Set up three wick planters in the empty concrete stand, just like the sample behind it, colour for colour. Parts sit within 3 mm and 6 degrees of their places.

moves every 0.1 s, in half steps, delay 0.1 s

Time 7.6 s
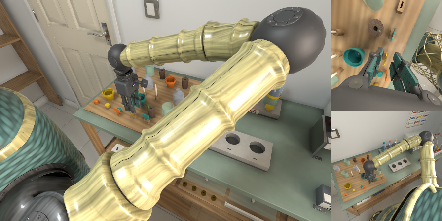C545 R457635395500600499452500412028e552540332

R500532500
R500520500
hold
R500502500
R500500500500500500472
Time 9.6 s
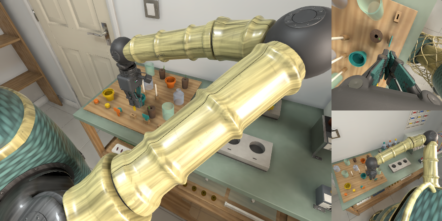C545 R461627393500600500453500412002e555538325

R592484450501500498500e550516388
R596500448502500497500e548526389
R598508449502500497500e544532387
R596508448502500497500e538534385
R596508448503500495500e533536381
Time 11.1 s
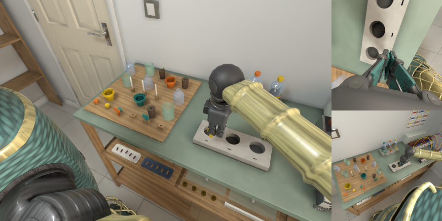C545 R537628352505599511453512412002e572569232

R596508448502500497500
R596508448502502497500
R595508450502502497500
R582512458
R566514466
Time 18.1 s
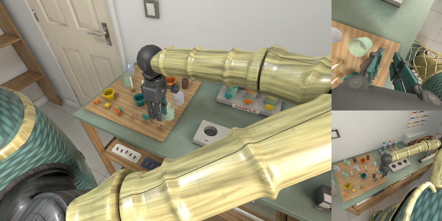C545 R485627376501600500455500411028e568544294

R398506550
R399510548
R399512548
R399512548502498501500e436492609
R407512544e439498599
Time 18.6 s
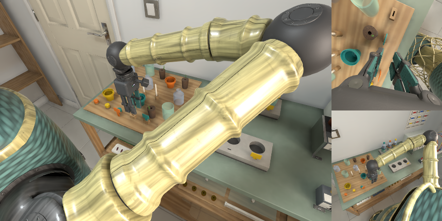C545 R456630390501600499456500410028e554537326

R420510539e445498581
R440506528e458498556
R460504518
R480504510
R492502504
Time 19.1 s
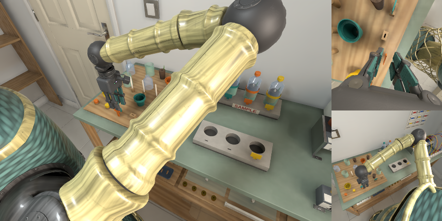C545 R439632398501600500457500410028e540536345

hold
hold
hold
hold
hold
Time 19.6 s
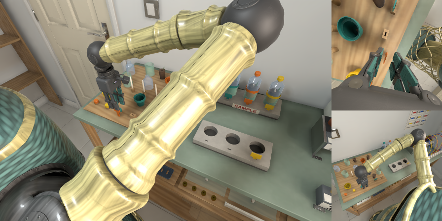C545 R439632398500600500457500410028e540536346

R503500500
hold
hold
hold
hold
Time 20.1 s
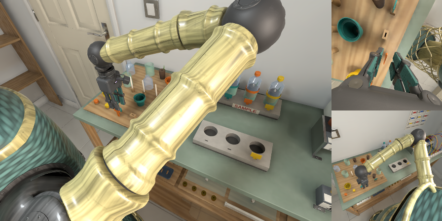C545 R439632398500600500457500410028e540536346

hold
hold
R499510502500502500500
R497520500
R498532499500502500500
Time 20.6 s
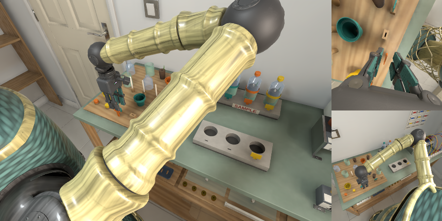C545 R439633398500600500456500410028e540537346

R500538500500502500500
R500532500
R500522500
R500510500
hold
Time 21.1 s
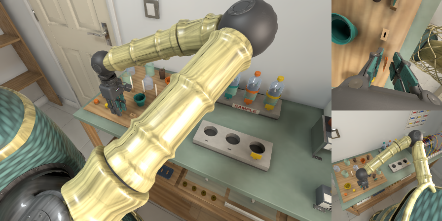C545 R439641398500600500455500411028e540540349

hold
R500500500500500500472
hold
hold
hold
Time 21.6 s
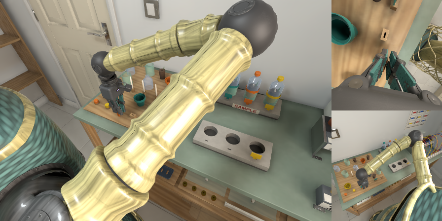C545 R439641398500600500455500411002e540540349

hold
hold
hold
hold
R498490499
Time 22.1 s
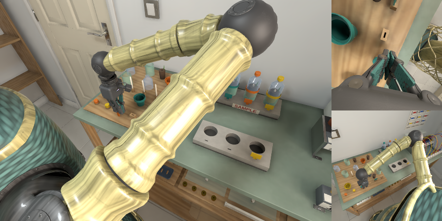C545 R439641398500600500455500411002e540540349

R500476500
R501462498
R508452496
R525452489
R547456479
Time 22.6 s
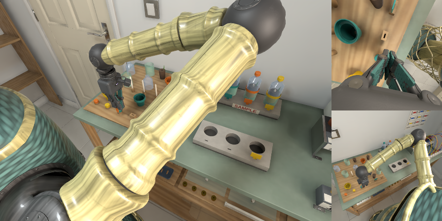C545 R440632398500600500455500411002e540536345

R572466465e554498421
R590476456501500498500e566508405
R600484453
R601488452502502497500
R601492452503502495500
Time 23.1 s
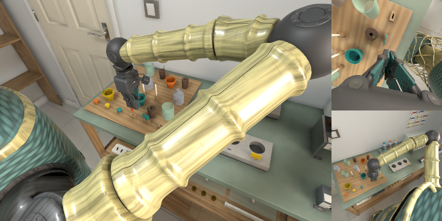C545 R462625387500600501455501411002e555536323

R602496450503502495500
R604502451503502495500e551534377
R605506453505502496500e545544375
R604510451e538548375
R601508452503500495500
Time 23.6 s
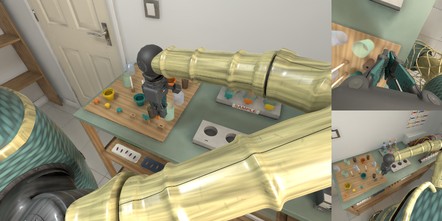C545 R490625374502600506454507412002e569544289

R603508453503500495500
R603508453505502496500
R604510451505502496500
R602510450503502495500
R603510453503502495500e495562390
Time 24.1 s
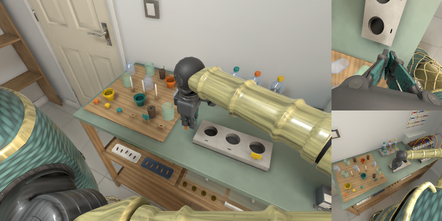C545 R517628361505599511453512412002e574557254

R601508455503502495500e491564393
R603510453e486562399
R600510453502500497500
R588512460
R572514468
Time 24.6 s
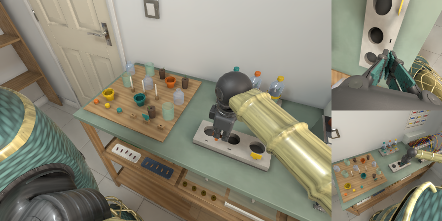C545 R544630348506599514453516413002e571574226

R548514478
R529510487
R513506495
R503502500
hold
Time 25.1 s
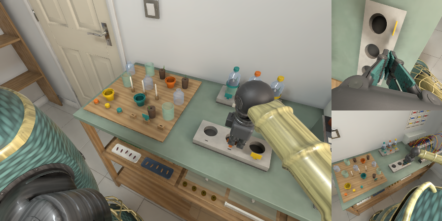C545 R554633344507599514453516413002e568580217

hold
hold
hold
R498498503
hold
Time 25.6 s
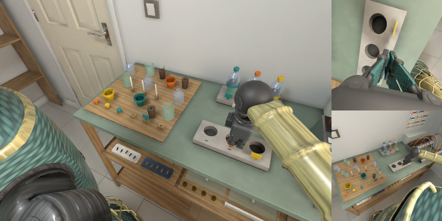C545 R554633344507599514453516413002e568580217

R497498500
hold
hold
hold
hold
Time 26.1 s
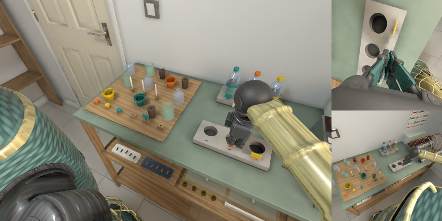C545 R553633344507599514453516413002e568580217

hold
R500506500
R501512498500500497500
R498514499
R498510499
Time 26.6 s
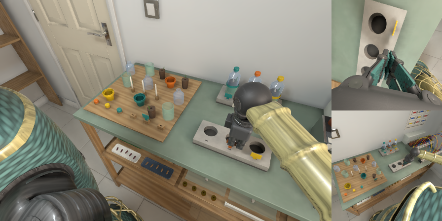C545 R554635343508599514453516413002e568580217

R499508502
R499506502
R498502499
R497502498
R498500499498500503500
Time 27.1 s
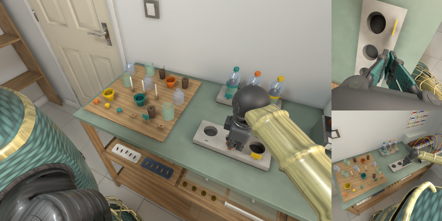C545 R553637343508599514453516413002e568581217

R499502502494500505500
R499504504488500506500
R503506507487500505500
R503512507485500507500
R503516507488500506500
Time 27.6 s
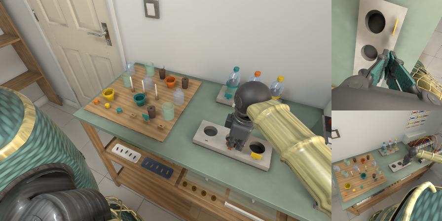C545 R554638344504600506452507412002e569578221

R502516504489500505500
R500512503493500503500
R499508502
R499506502
hold
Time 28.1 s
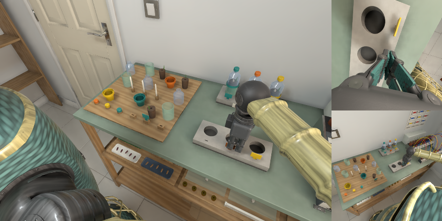C545 R554641345501600500452500412002e571576227

hold
hold
R498498499500500500510
R498498499500500500506
hold
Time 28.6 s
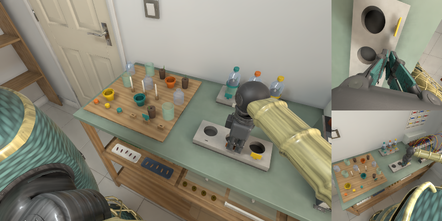C545 R554641345500600500452500412015e571576227

R499500502
R499494502
R499484502
R496466502
R492448504
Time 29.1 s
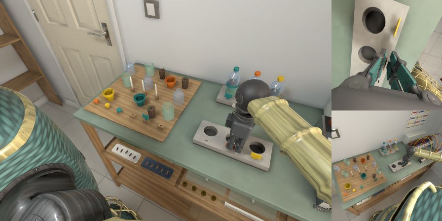C545 R554640345500600500452500412012e571576227

R477444511
R458456521
R434474534500500500500
R415486543501500498500e513468561
R402492548504500498500
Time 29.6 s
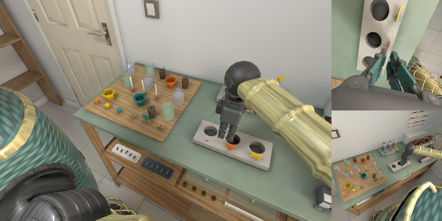C545 R544628351501600500452501412012e572569233

R398496550
R398496550506500499500
R398498550507500497500
R399496551507500497503e499456598
R398496553506500499503e495460607
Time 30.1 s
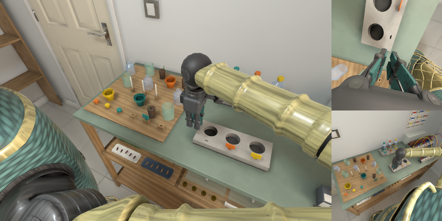C545 R517627364504600504452505412012e574557256

R398496553506500499500
R398496550506500499500
R398496550507500500500
R398498550507500500500
R407500547e466470609
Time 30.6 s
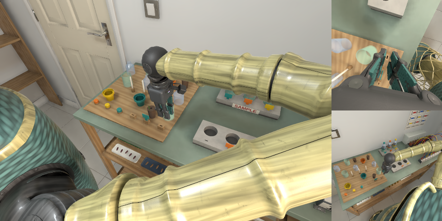C545 R490626378506599509452510413015e570544286

R419502541503500500500e468480595
R441506531
R462506519
R479504509
hold
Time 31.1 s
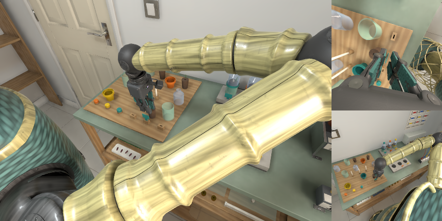C545 R473627386507599510452512413015e561538309

R499500502
hold
hold
hold
hold
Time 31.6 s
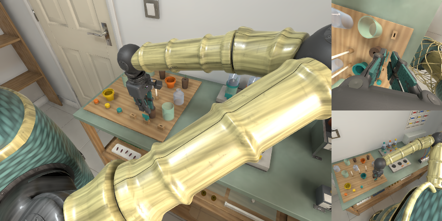C545 R473627386506599510452512413015e561538310

R501500498
hold
hold
hold
hold
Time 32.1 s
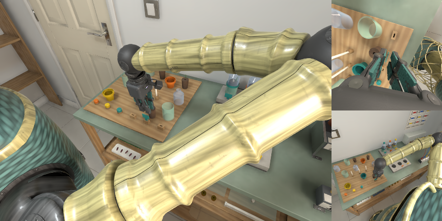C545 R473627386506599510452512413015e561538310

hold
hold
R499508502
R499518502500498500500
R500532500
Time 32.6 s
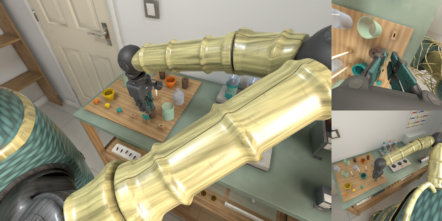C545 R473629386506599510452512413015e561538310

R500544500
R500546500
R500540500
R498528499
R498518499502500501500
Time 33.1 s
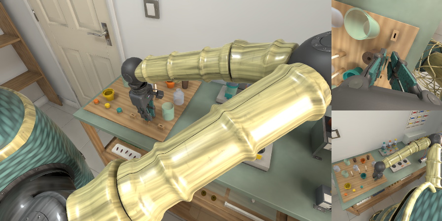C545 R473639386506599510453512413015e562543314

hold
R500502500
hold
R499500502500500500485
hold
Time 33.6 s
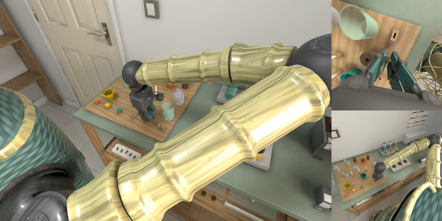C545 R473641386506599511453512413015e562544314

hold
hold
R498500499
hold
hold
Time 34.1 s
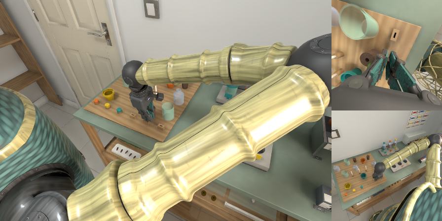C545 R473641386506599511453512413003e562544315

hold
hold
hold
R502490504
R502480504
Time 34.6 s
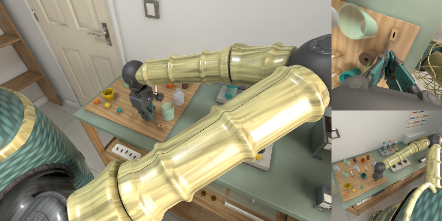C545 R473641386505599510453511413002e562544315

R503464502e502490484
R506454499
R516446494
R529448487
R550464475
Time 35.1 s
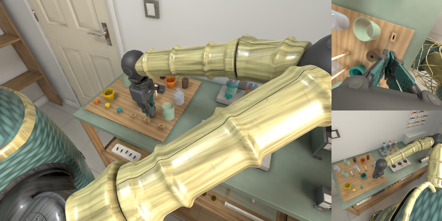C545 R475630385506599511453513413002e563541309

R570482464
R586498456
R591504452501500498500e534544387
R592506450
R594508452
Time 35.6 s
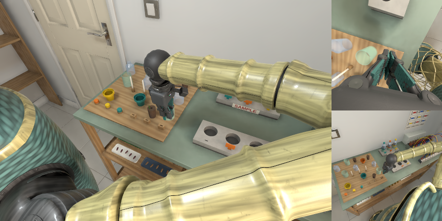C545 R496627374505599512453513413002e571546283

R594508452501500496500
R594508452
R594508452e504554387
R589508455501500498500e500558394
R577512462
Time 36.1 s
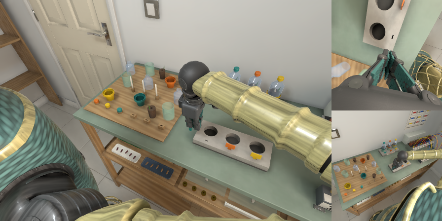C545 R521630361506599513453515413002e574559251

R561514470
R541512480500502497500
R524510487
R511506495
hold
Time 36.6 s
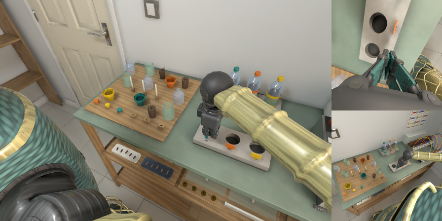C545 R533633354507599514453516413002e573569235

R499498502
hold
hold
hold
hold
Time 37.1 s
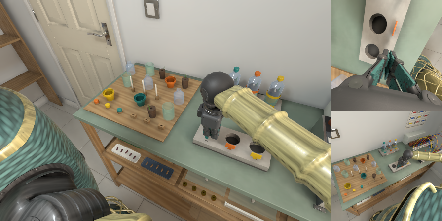C545 R534633354508599514453516413002e573569235

hold
hold
R497506500
R498514499
R500516500
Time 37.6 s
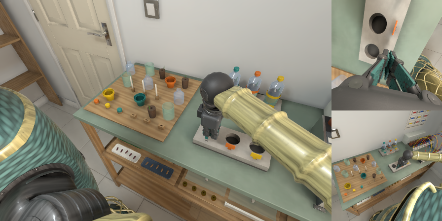C545 R534633354507599514453516413002e573569235

R500512500
R499508502
R497504500
R498504499
hold
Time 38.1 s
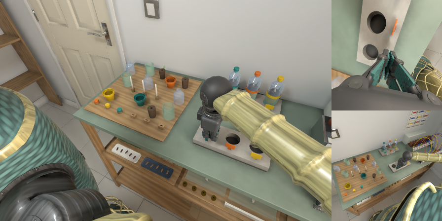C545 R534636354508599514453516413002e573570235

R498502499499498502500
R499502502493498503500
R499504504489500505500
R501506508487500508500
R503512507487500508500
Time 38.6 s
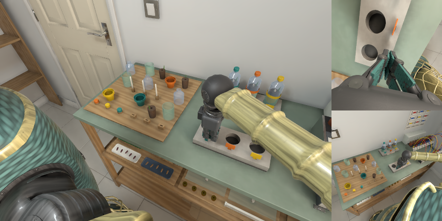C545 R534637355505599509453510412002e573569237

R503516507488500506500
R501514506490500503500
R500512503493500503500
R499510502
hold
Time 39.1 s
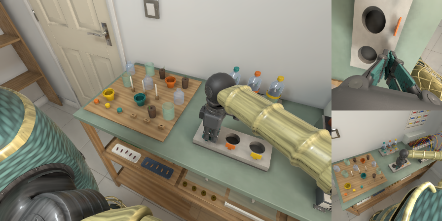C545 R535641356500600500452500412002e575567244

R500502500
hold
hold
R499502502500500500510
R499502502500500500506
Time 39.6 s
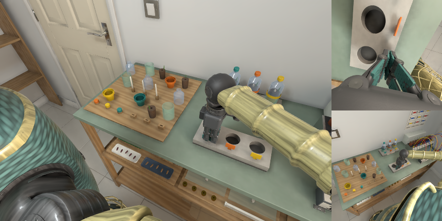C545 R535641356500600500453500412002e575567244

hold
hold
R500492500
R500482500
R496466502
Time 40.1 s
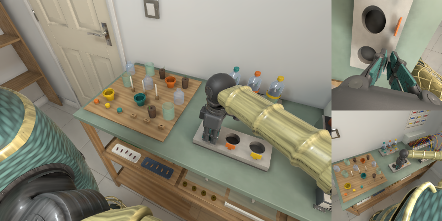C545 R535641356500600500453500412012e575567244

R493448507
R482444519e499478522
R463458535
R444476554498500499524
R431488569
